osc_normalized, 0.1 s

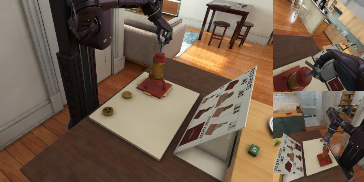R 465 -87 1124, 0 0 -100, 96 27 0, 10, tips 11 26 104, 21 48 105, 4 49 105, -9 36 47, -18 35 43. Base. Camera 620 -891 1449, -25 75 -61, 93 36 7

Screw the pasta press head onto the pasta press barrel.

[0.000, -0.002, -0.007, 0.001, 0.002, -0.142, 1.00, 0.000, 0.000, 0.000, 0.000, 0.000, 0.000, 0.000, 0.000, 0.000, 0.000, 0.000, 0.000, 0.000, 0.000, 0.000, 0.000, 0.000, 0.000]
